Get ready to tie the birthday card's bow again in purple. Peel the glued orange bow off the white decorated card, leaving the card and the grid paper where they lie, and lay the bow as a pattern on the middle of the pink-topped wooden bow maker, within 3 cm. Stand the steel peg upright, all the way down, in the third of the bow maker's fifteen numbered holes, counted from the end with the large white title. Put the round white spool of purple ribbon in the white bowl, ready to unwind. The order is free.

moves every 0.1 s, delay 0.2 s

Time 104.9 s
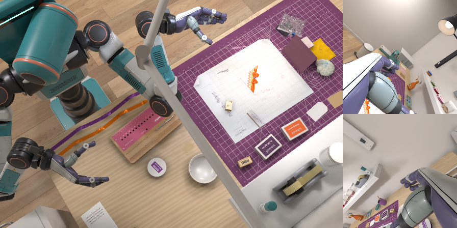C571 R445754298591511540536525410093t515490622i521603619m504605623r487605619l472601598e345808286 L537731401587512451452489413093t515510622i521397619m504395623r487394619l472399598e495796365

hold
Rm500499500
Ri498500500m500485501r500493502l500498501
Ri496500500m500461494r500464501l501481507
Ri495500500m501442477r501442485l504457503
Rm502449466r503439464l509440482
Rm502470470r504461462l509452467
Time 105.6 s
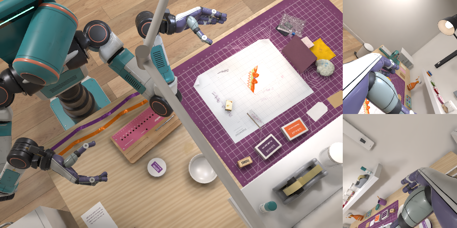C571 R445754298591511540536525410086t515490622i518603619m504578622r487583623l472591603e345808286 L537731401587512451452490413093t515510622i521397619m504395623r487394619l472399598e495796365

Rr503484472l507474470
Rm501497493r501497489l503492483
Rm500499498r500499495
Rr500499497e490491497
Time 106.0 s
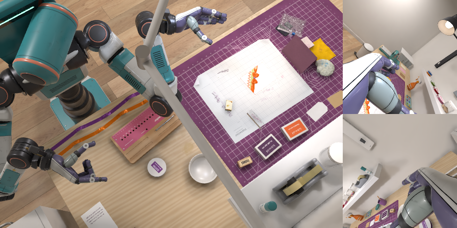C571 R445754298591511540536525410065t515490622i516603619m506537588r491532582l481534574e345808286 L537731401587512451452490413093t515510622i521397619m504395623r487394619l472399598e495796365

R500499501e476478492
R499499501e469469491 L499499501
Re468466493
Re471465495
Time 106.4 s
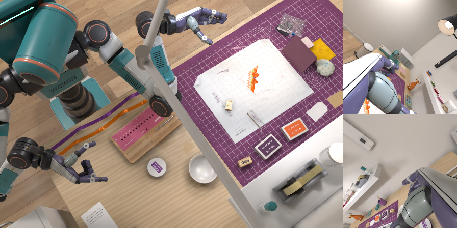C571 R445753298591511539536525410065t515490622i516603619m506536587r491531579l482532571e340803284 L537732401587512451452490413093t515510622i521397619m504395623r487394619l472399598e495797365

Re474466496
Re478467498 L500500500
Re481469500
Re483470501
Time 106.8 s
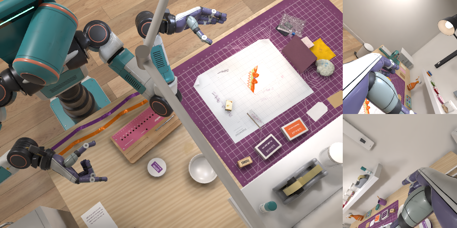C571 R445754298591511540536525410065t515490622i516603619m506536587r491531579l482532571e325785282 L537732401587512451452490413093t515510622i521397619m504395623r487394619l472399598e496796365

Re485471502
Re488472503
Re489474503
Re490477503
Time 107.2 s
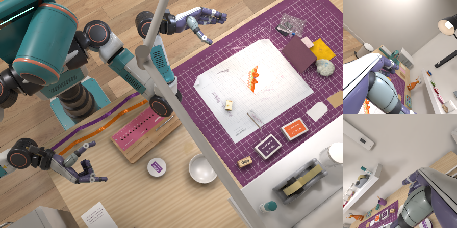C571 R445754298591511540536525410065t515490622i516603619m506536587r491531579l482532571e320775282 L537731401587512451452490413093t515510622i521397619m504395623r487394619l472399598e495796365

Re492477504
R500499500e492477504
Re495484503
hold
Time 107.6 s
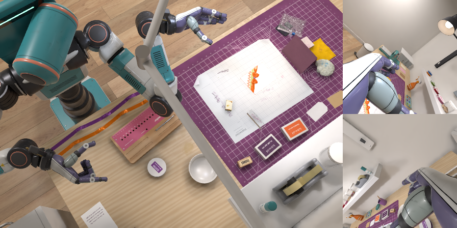C571 R445753298591511540536525410065t515490622i516603619m506536587r491531579l482532571e315762285 L537731401587511451452490413093t515510622i521397619m504395623r487394619l472399598e495796365

hold
hold
R504510502498500502500
R510521504496500505500
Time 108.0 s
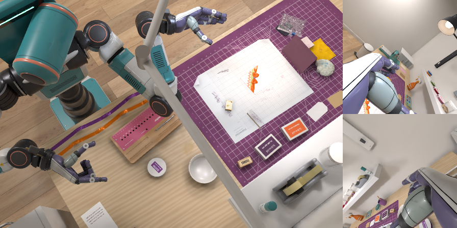C571 R445753298591511540536525410065t515490622i516603619m506536587r491531579l482532571e315760285 L537732401587512451452490413093t515510622i521397619m504395623r487394619l472399598e495796365

R516531506494500508500e520502491
R520539508492499510500e528502490
R521543508491499511500
R522544508491500511500
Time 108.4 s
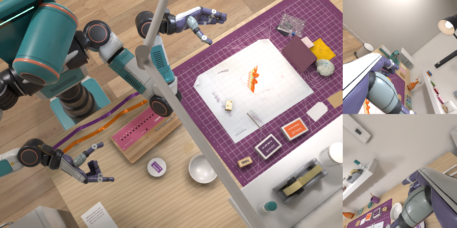C571 R450765300590522539534522409065t515490622i516603619m506536587r491531579l482532571e320762282 L537732401587512451452490413093t515510622i521397619m504395623r487394619l472399598e495796365

R522544509491500511500
R522544509491500511500e539507493
R522544509491500511500e541506495
R522544509492499512500e541508497
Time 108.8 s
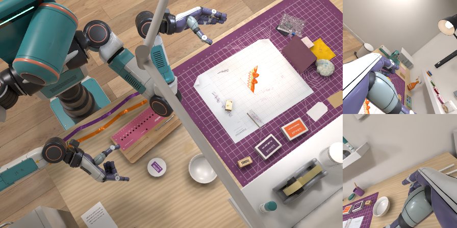C571 R461788303583544535532514406065t515490622i516603619m506536587r491531579l482532571e339766277 L537731401587512451452490413093t515510622i521397619m504395623r487394619l472399598e495796365

R522545509492499512500e541511499
R522544509491500511500e544511502
R522543509491500511500e543511504
R520539508492500510500e539510506
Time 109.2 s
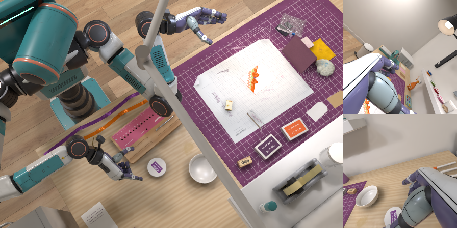C571 R471808307573562529531508405065t515490622i516603619m506536587r491531579l482532571e358771276 L537731401587512451452490413093t515510622i521397619m504395623r487394619l472399598e495796365

R515530506494500507500e530508506
R510520505496500505500
R505509503
R501502501
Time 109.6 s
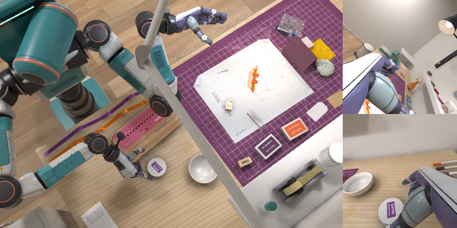C571 R477822309565572523531503405065t515490622i516603619m506536587r491531579l482532571e369774278 L537732401587512451452489413093t515510622i521397619m504395623r487394619l472399598e495796365

hold
hold
R506505500500501501500
R512511500t500502500i500499500
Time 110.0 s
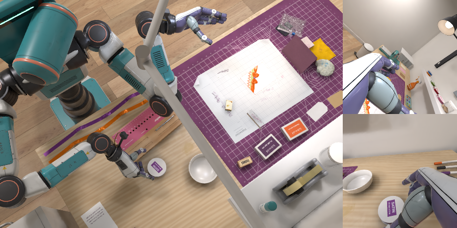C571 R478823309564573523531502405065t515490622i516603619m506536587r491531579l482532571e372775278 L537731401587512451452490413093t515510622i521397619m504395623r487394619l472399598e495796365

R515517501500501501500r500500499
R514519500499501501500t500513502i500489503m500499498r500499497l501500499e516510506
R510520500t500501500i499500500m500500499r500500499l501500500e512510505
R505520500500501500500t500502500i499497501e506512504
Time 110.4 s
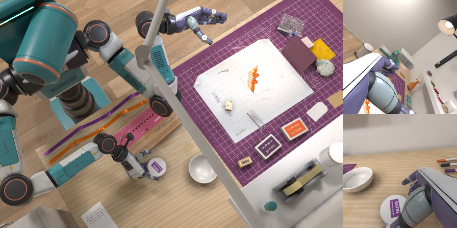C571 R483829309564574522529503404062t515492622i516602619m506536587r491531579l482532571e376778280 L537732401587512451452490413093t515510622i521397619m504395623r487394619l472399598e495796365

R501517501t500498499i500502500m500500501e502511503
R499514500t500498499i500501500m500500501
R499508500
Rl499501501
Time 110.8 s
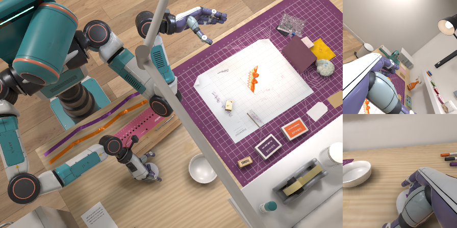C571 R485837309564574521528502404057t515496622i515599620m506536586r491532578l482532570e380782282 L537731401587512451452490413093t515510622i521397619m504395623r487394619l472399598e495796365

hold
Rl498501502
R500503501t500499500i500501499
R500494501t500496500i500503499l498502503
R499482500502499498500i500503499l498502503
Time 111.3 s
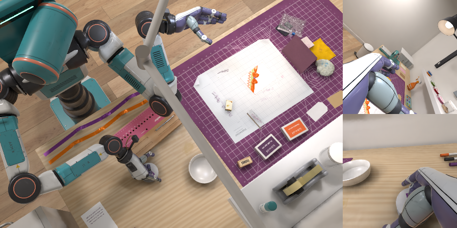C571 R485838309563575520528502404059t515494622i515600620m506536587r491532579l483532569e380783282 L537731401587511451452490413093t515510622i521397619m504395623r487394619l472399598e495797365

R492470497502499497500l499501502e487483493
R483466494501500497500l501500500e480479491
R481474494501500498500e478485492
R484485495l501499499e481491494
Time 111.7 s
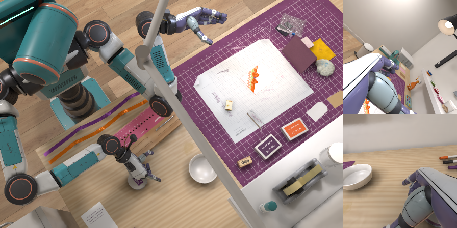C571 R483831309564574521529503404064t515490622i515603619m506536587r491532579l481533572e377779280 L537732401587512451452490413093t515510622i521397619m504395623r487394619l472399598e495796365

R491493498
hold
R500499500
hold
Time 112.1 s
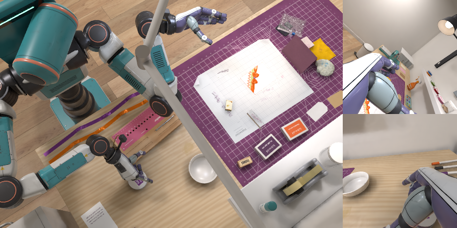C571 R477823307565573522529503404064t515490622i515603619m506536587r491532578l481532571e370774278 L537731401587512451452490413093t515510622i521397619m504395623r487394619l472399598e495796365

hold
hold
R496501498500504500500
R493503495500508500500
R489504492500512500500
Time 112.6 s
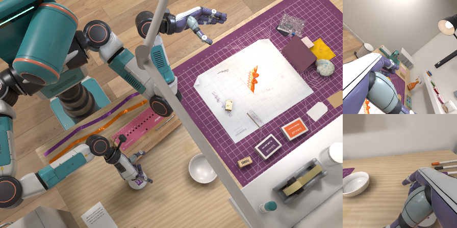C571 R477823306565573521528503404064t515490622i515603619m506536587r491532578l481532570e370774278 L537731401587512451452490413093t515510622i521397619m504395623r487394619l472398598e495796365

R487506491500515501500
R486506490499517501500
R486507490499517501500t500503500i500499500e504521504
R487509491500516501500t500505501i500497501e501529505
